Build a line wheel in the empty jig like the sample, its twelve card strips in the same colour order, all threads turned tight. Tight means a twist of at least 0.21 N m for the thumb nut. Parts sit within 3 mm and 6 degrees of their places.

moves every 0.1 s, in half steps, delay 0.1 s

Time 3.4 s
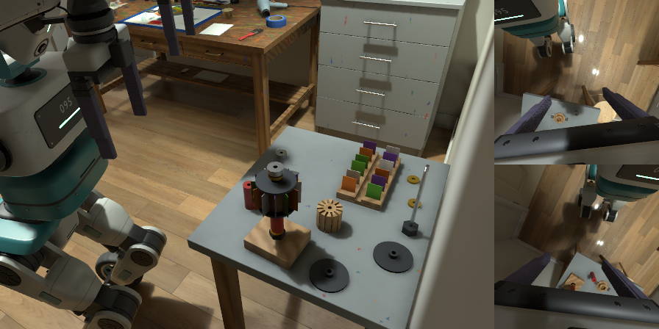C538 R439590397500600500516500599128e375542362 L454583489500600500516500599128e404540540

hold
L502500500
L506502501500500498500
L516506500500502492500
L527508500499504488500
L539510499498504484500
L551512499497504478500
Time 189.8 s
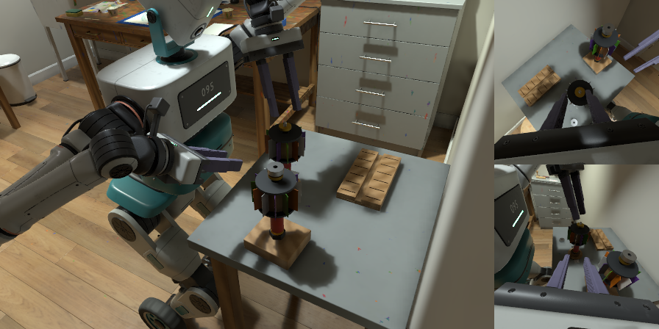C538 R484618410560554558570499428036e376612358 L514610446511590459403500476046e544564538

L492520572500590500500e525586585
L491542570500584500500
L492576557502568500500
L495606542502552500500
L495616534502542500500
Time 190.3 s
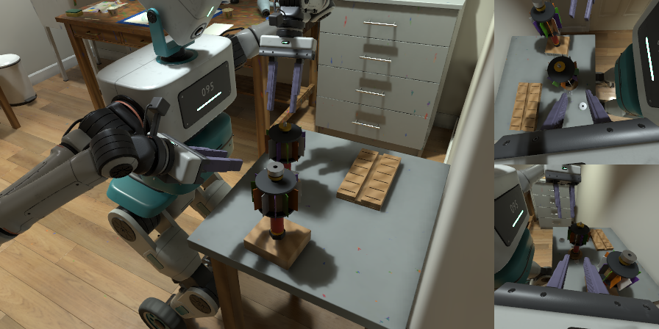C538 R484618410560554558570499428036e376612358 L513626462482590461410500544046e548587556

L497610531500536500500e495558532
L497594523500526500500e494544526
L498574517500518500500e494532520
L500556508502510500500
L501540504
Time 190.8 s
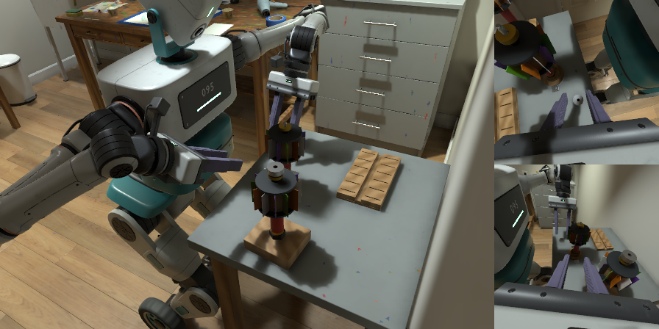C538 R484618410560554558570499428036e376612358 L512650468473590467422500563046e547599563

L500522502
L500506500
hold
hold
hold
hold
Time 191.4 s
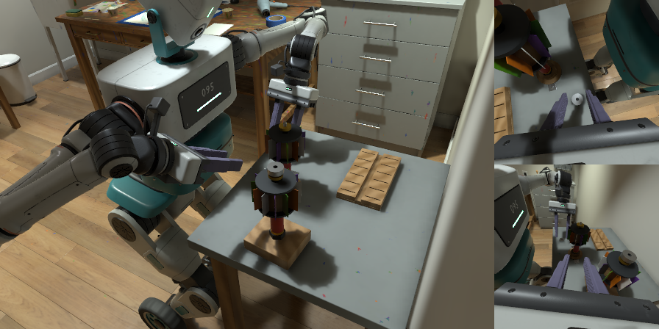C538 R484618410560554558570499428036e376612358 L512653468473591467422500563046e548600563

hold
L500516500500502500500
L500530498
L502534498
L500530500
L500518500
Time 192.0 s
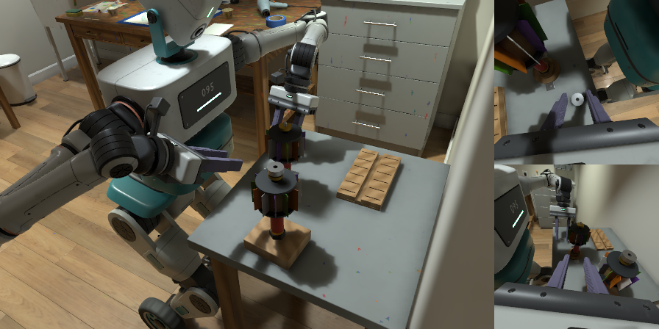C538 R484618410560554558570499428036e376612358 L512659468473591467423500564046e548603563

hold
L500502500
L500500500500500500460
L500500500500500500460
L500500500500500498460
hold
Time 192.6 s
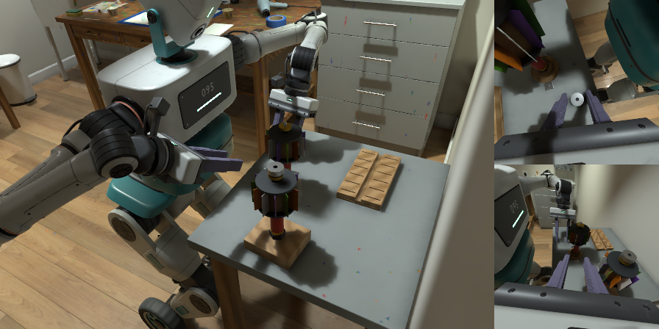C538 R484618410560554558570499428036e376612358 L512660468473591467423500563033e548603563

L500500500500500500467
hold
hold
hold
hold
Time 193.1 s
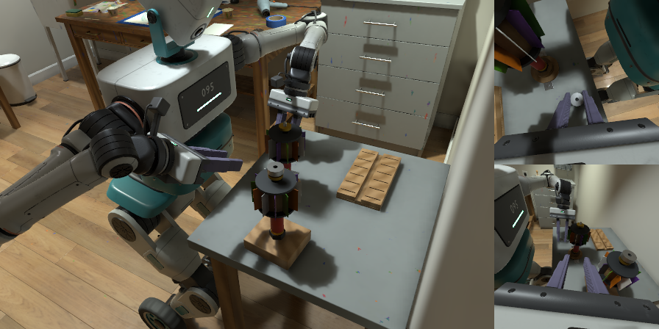C538 R484618410560554558570499428036e376612358 L512660468473591467423500564029e548603563

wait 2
L500482500
L500462500
L500438498500498500500
L500416492500494500500
L501398485500490500500e504450483
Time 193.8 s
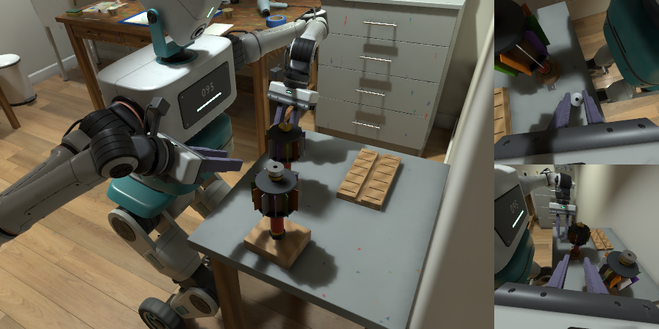C538 R484618410560554558570499428036e376612358 L512650467474591467422501562029e548599561

L500388480500486502500
L501382475500484502500
L502384471500482500500
L502392456498470500500
L502404438498454500500e491422443
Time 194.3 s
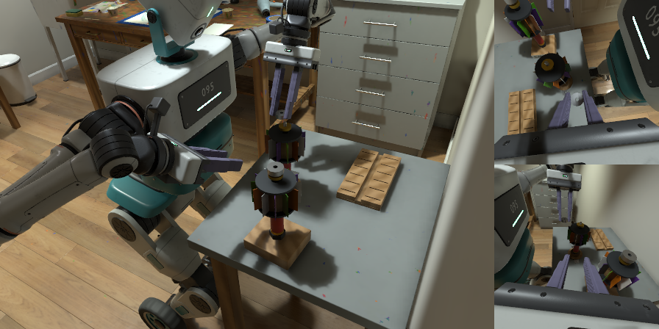C538 R484618410560554558570499428036e376611358 L512619461479591463413500549029e549582551

L506434417500440500500e485416432
L507464404500432500500e480422422
L506488417498440500500e481440433
L505504439498456498500
L505520466498474498500
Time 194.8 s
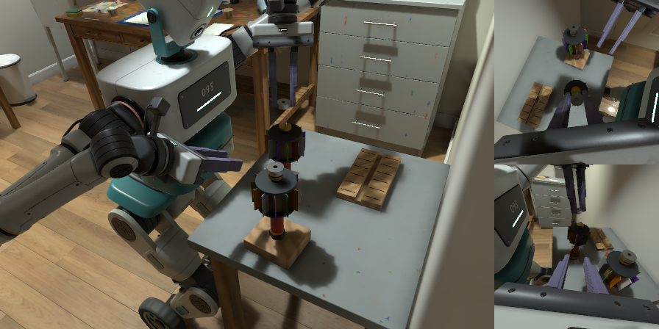C538 R484618410560554558570499428036e376611358 L513607439501591458400500498029e544563532

L503528487
L502520498498498500500
hold
hold
hold
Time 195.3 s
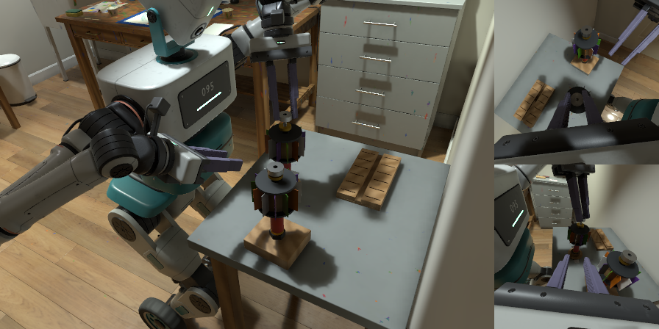C538 R484618410560554558570499428036e376611358 L514611436504590458400500490029e544564531

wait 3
L500504500
L500508500
L500510500
L500508500
hold
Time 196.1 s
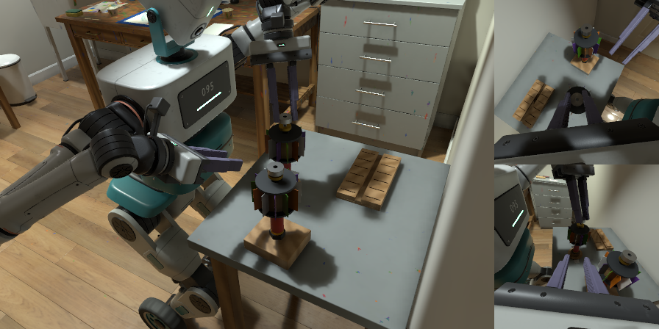C538 R484618410560554558570499428036e376611358 L514613436504590458400500490029e545565531

L498502502
hold
L500500500
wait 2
L500502500
L500504500502506500500
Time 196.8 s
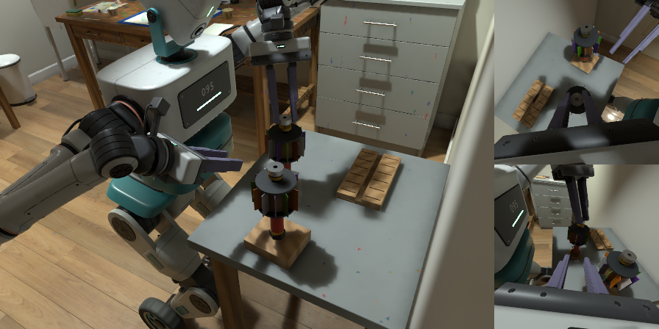C538 R484618410560554558570499428036e376611358 L514613436504590458400500490029e545565531

L496504501502538500500
L494500501500574500500
L495500503500590502500
L495502503500592500500e523550474
L493502504500592498500
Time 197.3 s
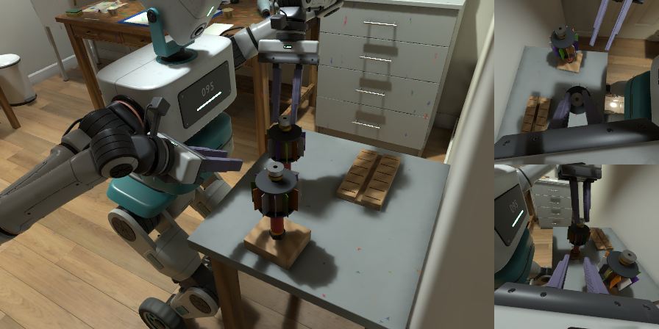C538 R484618410560554558570499428036e376612358 L513613437481590462410500543029e551577529

L495502503500592498500
L495502505500592500500
L495502507500594500500
L497502507500594498500e490510420
L497502507500586500500e481484433
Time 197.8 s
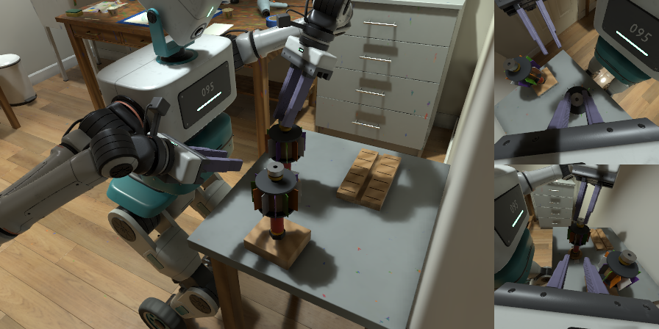C538 R484618410560554558570499428036e376611358 L511613438459590489475500597029e552584510

L499502504500552500500
L498502502500518498500
hold
L500502500500500500500
L500502500500500500515
